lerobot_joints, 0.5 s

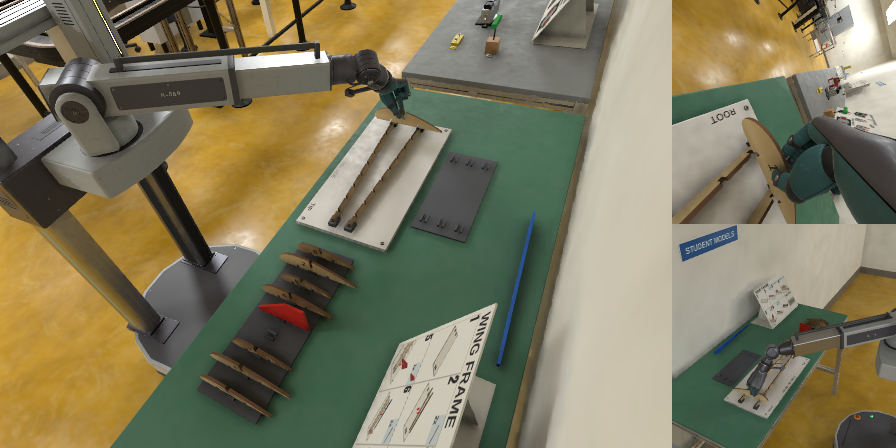R joints -36 83 214 26 -51 -82, 659 510 67, 41 -1 -91, -14 99 -7, 1, tips 16 40 122, 24 59 122, 7 55 123, -8 29 64, -17 31 57. Torso joints 714. Base. Camera 1014 -538 794, -36 57 -74, 90 41 -12
{"j1.pos": -35.8, "j2.pos": 82.8, "j3.pos": 213.5, "j4.pos": 25.8, "j5.pos": -50.9, "j6.pos": -81.8, "grip.pos": 2, "thumb_x.pos": 15.7, "thumb_y.pos": 40.1, "thumb_z.pos": 121.5, "index_x.pos": 23.7, "index_y.pos": 58.7, "index_z.pos": 121.6, "middle_x.pos": 6.9, "middle_y.pos": 54.5, "middle_z.pos": 122.9, "ring_x.pos": -7.5, "ring_y.pos": 28.6, "ring_z.pos": 64.2, "little_x.pos": -16.8, "little_y.pos": 30.6, "little_z.pos": 56.6, "t1.pos": 713.9, "forward.pos": 0.0, "left.pos": 0.0, "turn_left.pos": 0.0}

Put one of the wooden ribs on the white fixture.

{"j1.pos": -35.9, "j2.pos": 81.1, "j3.pos": 207.6, "j4.pos": 27.2, "j5.pos": -47.3, "j6.pos": -84.4, "grip.pos": 0, "thumb_x.pos": 13.2, "thumb_y.pos": 53.2, "thumb_z.pos": 116.2, "index_x.pos": 22.5, "index_y.pos": 54.0, "index_z.pos": 120.1, "middle_x.pos": 5.8, "middle_y.pos": 44.3, "middle_z.pos": 117.8, "ring_x.pos": -7.8, "ring_y.pos": 28.9, "ring_z.pos": 63.1, "little_x.pos": -16.3, "little_y.pos": 30.5, "little_z.pos": 58.0, "t1.pos": 713.9, "forward.pos": 0.0, "left.pos": 0.1, "turn_left.pos": 0.0}
